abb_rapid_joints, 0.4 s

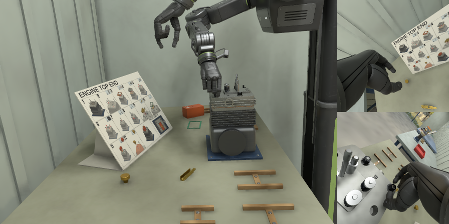R joints 73 2 -105 97 71 -40 -2, 315 184 947, 0 0 -100, -18 98 0, 12, tips 14 22 91, 14 57 91, 5 37 62, -8 34 55, -18 32 50. L joints 88 78 -84 133 61 -73 60, 453 270 1136, 0 0 -100, -100 0 0, 14, tips 12 -21 104, 13 -59 106, 5 -37 62, -8 -33 55, -18 -33 50. Torso joints 834. Base. Camera 352 1165 1184, 12 -95 -27, -99 -11 -8
T_ROB_R: MoveAbsJ [72.9,2.2,-104.8,97.4,71.4,-40.4,-1.5], vmax, fine, tool0;
T_ROB_R: g_MoveTo 12.2;
T_ROB_R: Set_thumb [14.3,22.0,90.7];
T_ROB_R: Set_index [14.4,56.9,91.4];
T_ROB_R: Set_middle [5.4,36.7,61.9];
T_ROB_R: Set_ring [-8.3,33.9,55.3];
T_ROB_R: Set_little [-18.0,32.4,50.0];
T_ROB_L: MoveAbsJ [88.2,77.5,-83.9,133.1,61.0,-73.1,59.5], vmax, fine, tool0;
T_ROB_L: g_MoveTo 14.1;
T_ROB_L: Set_thumb [12.3,-21.0,104.1];
T_ROB_L: Set_index [13.1,-58.7,105.6];
T_ROB_L: Set_middle [5.2,-36.8,62.4];
T_ROB_L: Set_ring [-8.1,-33.5,55.5];
T_ROB_L: Set_little [-18.2,-33.1,49.6];
Set_torso [834.4];
Set_base [0.0,0.0,0.0];

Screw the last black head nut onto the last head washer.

T_ROB_R: MoveAbsJ [73.0,2.1,-104.8,97.3,71.4,-40.4,-1.6], vmax, fine, tool0;
T_ROB_R: g_MoveTo 3.6;
T_ROB_R: Set_thumb [14.3,27.0,90.7];
T_ROB_R: Set_index [14.6,48.8,91.5];
T_ROB_R: Set_middle [5.4,36.7,61.6];
T_ROB_R: Set_ring [-8.4,34.0,54.6];
T_ROB_R: Set_little [-17.8,32.4,50.0];
T_ROB_L: g_MoveTo 14.4;
T_ROB_L: Set_thumb [12.2,-21.1,104.1];
T_ROB_L: Set_index [12.4,-58.5,105.4];
T_ROB_L: Set_middle [5.1,-36.8,62.6];
T_ROB_L: Set_ring [-8.2,-33.4,55.5];
T_ROB_L: Set_little [-18.1,-33.1,49.0];
Set_base [0.0,0.1,0.0];
